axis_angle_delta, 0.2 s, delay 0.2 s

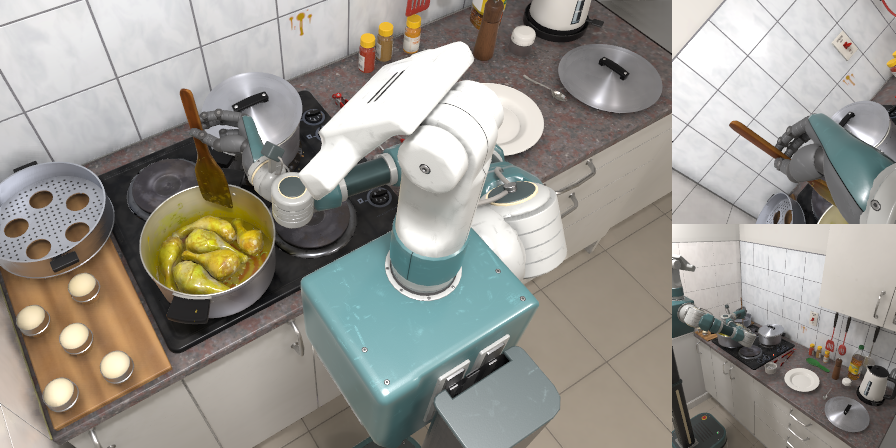R 580 63 308, 70 72 -1, 72 -69 8, 2, tips 14 38 124, 25 56 125, 4 55 125, -10 43 56, -22 42 51. Base. Camera -182 248 1084, 49 -30 -82, -52 -85 -1

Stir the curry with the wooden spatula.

position: 0.0 0.0 0.0; gripper: 0.0; thumb: 0.1 2.9 -1.4; index: -0.4 -1.2 -0.5; middle: 0.1 -1.8 -1.1; ring: 0.0 0.0 0.0; little: 0.0 0.0 0.0
base: 0.0 0.0 0.0
